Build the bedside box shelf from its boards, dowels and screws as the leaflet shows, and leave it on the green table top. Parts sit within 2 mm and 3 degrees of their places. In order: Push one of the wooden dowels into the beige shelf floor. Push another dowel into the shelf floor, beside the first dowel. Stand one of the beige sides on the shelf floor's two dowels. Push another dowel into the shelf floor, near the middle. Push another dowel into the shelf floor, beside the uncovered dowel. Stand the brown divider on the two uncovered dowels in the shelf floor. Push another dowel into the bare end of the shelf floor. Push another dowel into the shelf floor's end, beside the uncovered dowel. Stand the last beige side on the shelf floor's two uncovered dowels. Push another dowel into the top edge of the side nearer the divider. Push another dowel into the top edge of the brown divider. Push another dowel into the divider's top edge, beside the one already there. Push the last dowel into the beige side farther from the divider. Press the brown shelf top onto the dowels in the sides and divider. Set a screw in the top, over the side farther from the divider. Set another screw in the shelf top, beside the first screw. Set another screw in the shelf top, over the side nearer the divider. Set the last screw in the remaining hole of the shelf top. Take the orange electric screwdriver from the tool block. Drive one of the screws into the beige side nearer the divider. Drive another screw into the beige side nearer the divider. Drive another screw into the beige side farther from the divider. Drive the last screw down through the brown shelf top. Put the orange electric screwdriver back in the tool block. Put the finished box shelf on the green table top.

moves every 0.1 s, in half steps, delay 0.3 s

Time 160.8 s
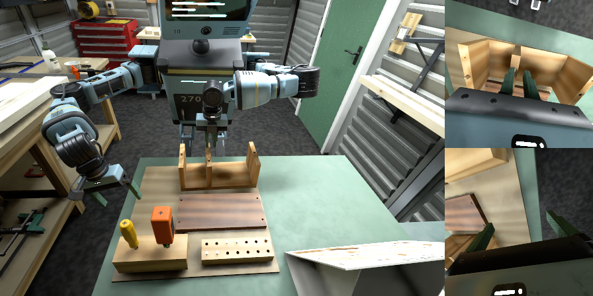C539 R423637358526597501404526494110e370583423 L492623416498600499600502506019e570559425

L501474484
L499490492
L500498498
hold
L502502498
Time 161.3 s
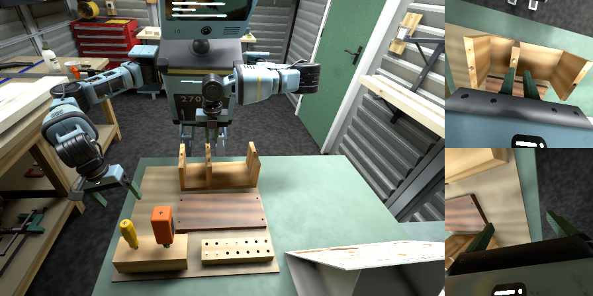C539 R423637358526597502404526494110e370582423 L493617413499600500600501506019e569556426

L510502481498500500500
L523506462496500500500
L534514437494500501500
L544524416492500499500e525514506
L551528405490500499500
L553528401490500501500
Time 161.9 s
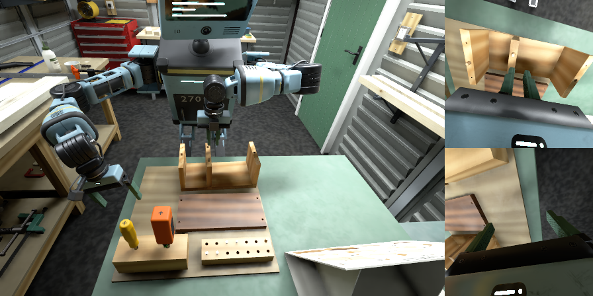C539 R423637358526597502404526494110e370582424 L495617409500600498600501506019e571557426

L555530401490500501500
L555530401490500499500
L555530399488500499500
L553530399488500499500e495520494
L553530399488500499500e487518491
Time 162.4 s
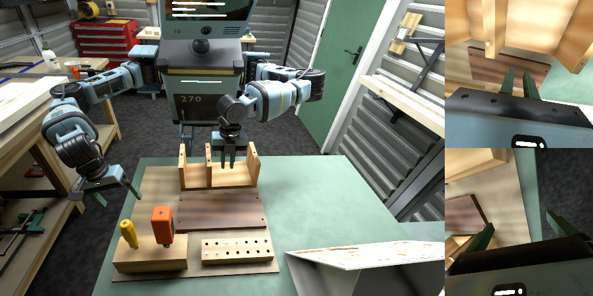C539 R423637358526597502404526494110e370582424 L509625383500600490600501506019e576563427

L553528397488500499500
L555528397488500501500
L553530399488500501500
L549528405490500499500
L540528416490500499500
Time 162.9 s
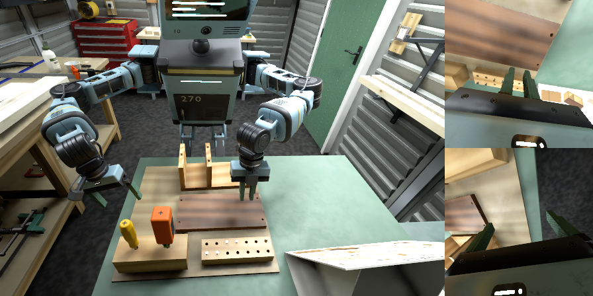C539 R423637358526597501404526494110e370582424 L525633356501598481600500506019e574570425

L527528441
L513526467494500501500
L505514486
hold
L498500500
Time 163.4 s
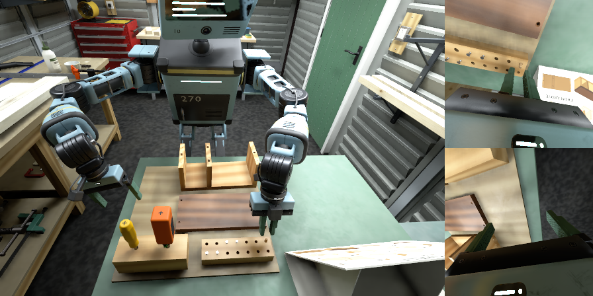C539 R423637358526597502404526494110e370582424 L538641334501596474600500506019e562579421

hold
L500502500
L500514500
L498526500
L498526500
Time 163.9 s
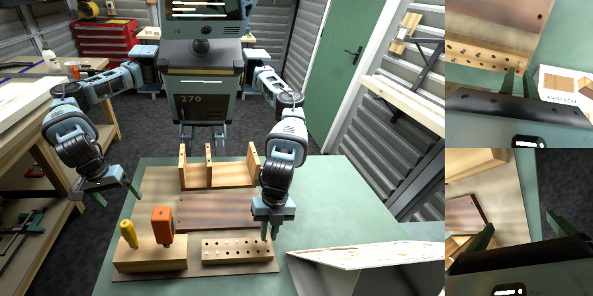C539 R423637358526597502404526494110e370582424 L538643332501596472600501506019e561581420

L498520500
hold
L500504500
L500500500
L500500500500500500481
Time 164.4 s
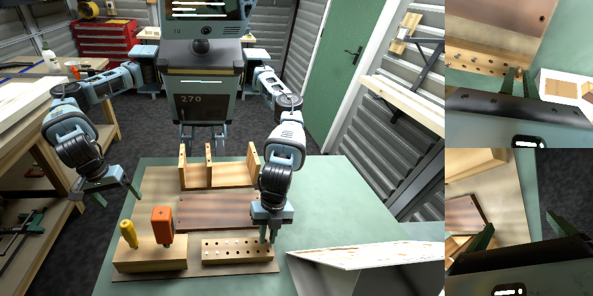C539 R423637358526597502404526494110e370582423 L538648332501596472600501506019e560583420

L500500500
hold
hold
hold
hold
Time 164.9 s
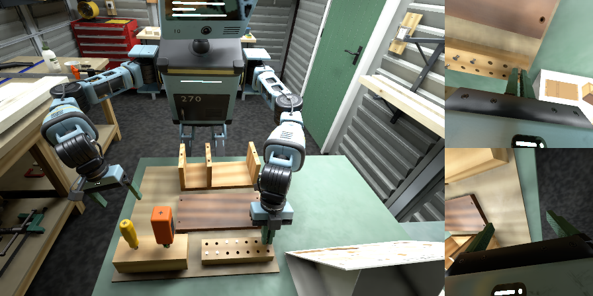C539 R423637358526597502404526494110e370582424 L538648332501596472600501506006e560584420

L500478500
L500456504
L500438526
L501434552
L501438574
L498448589502500500500
L499450597e574452543
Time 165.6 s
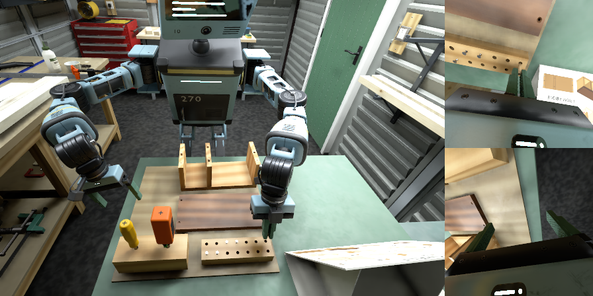C539 R423637358526597502404526494110e370582424 L538640334501596472600501506006e565578421

L497448603
L498450607
L498452607
L498466611
L499482615
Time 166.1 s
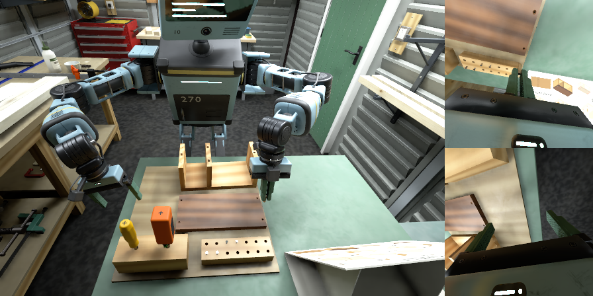C539 R423637358526597502404526494110e370583423 L537625357501596471600500506006e586566432

L497492617e544488546
L497496615e536486543
L498498607
L499500595
L498506566
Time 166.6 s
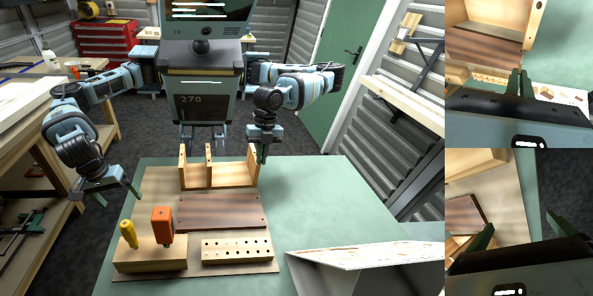C539 R423637358526597502404526494110e370582424 L536617388501596471600501506006e600561445

L499518536
L499518514
hold
hold
L500502502
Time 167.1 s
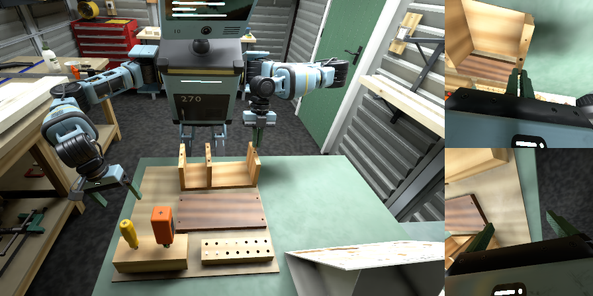C539 R423637358526597502404526494110e370582424 L535618409501596472600501506006e606561453

L500506502
L500508498
L500510496
L500512498
L500512500
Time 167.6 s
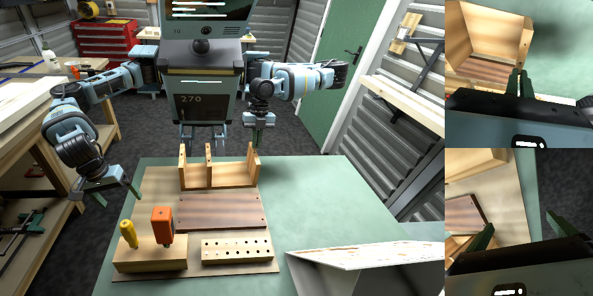C539 R423637358526597502404526494110e370582424 L535619409501596472600501506006e607561453

L500512500
L500516500
L500514500
L500514502500500500513
hold
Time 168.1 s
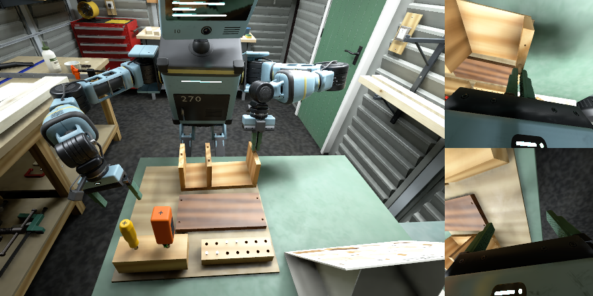C539 R423637358526597502404526494110e370582423 L535622409501596472600501506006e607563452

hold
hold
L500494500502500500500
L502474500506500499500
L504456502510500501500e497474506
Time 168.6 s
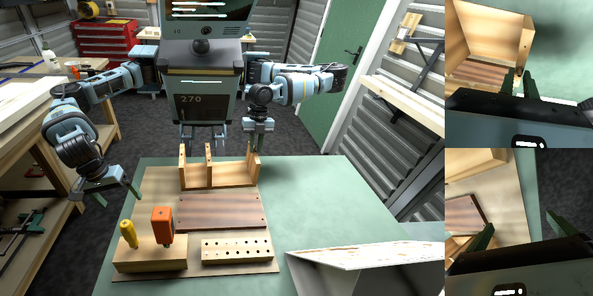C539 R423637358526597502404526494110e370582423 L535624409501596472600500506019e607564452

L508468503520500500500
L513488507530500501500
L515498507532500501500
L513500505528500501500
L506506503516502501500
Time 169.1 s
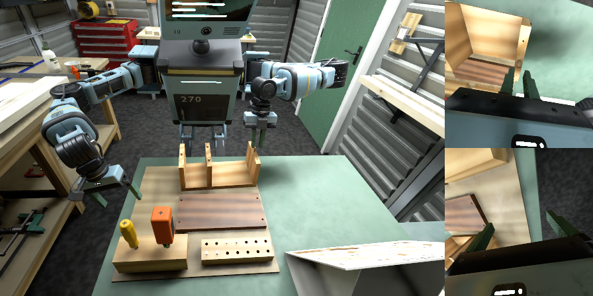C539 R423637358526597502404526494110e370583423 L536618409501598480600500506019e606560452

L502512502
L500518500
L500522500
L500526500
L500534500
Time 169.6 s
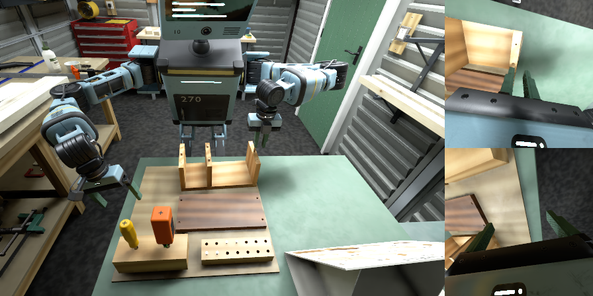C539 R423637358526597502404526494110e370583423 L539619411500600500600500505019e605561451

L502540500
L502544500
L502540500
L502536500
Le493502493
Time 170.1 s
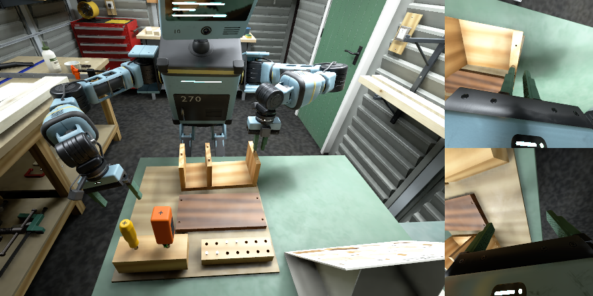C539 R423637358526597501404526494110e370583423 L539622411499600499600501505019e606563451

L502532500
L502512500
L502490498
L501470488
L500458478500498498500
